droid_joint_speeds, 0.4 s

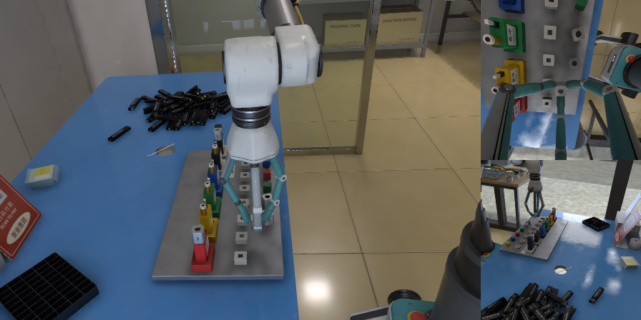R joints 98 21 -104 124 82 -78 -60, 445 51 60, 0 0 -100, -96 28 0, 19, tips 0 -17 199, 14 8 199, -12 7 199. Torso joints 247. Base. Camera 338 584 538, 20 -82 -54, -98 -20 -6

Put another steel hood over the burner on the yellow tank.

[0.12, -0.08, 0.19, -0.47, 0.29, -0.14, -0.27, 0.98, 0.000, 0.000, 0.000, 0.000, 0.000, 0.000, 0.000, 0.000, 0.000, 0.000, 0.000, 0.000, 0.000]
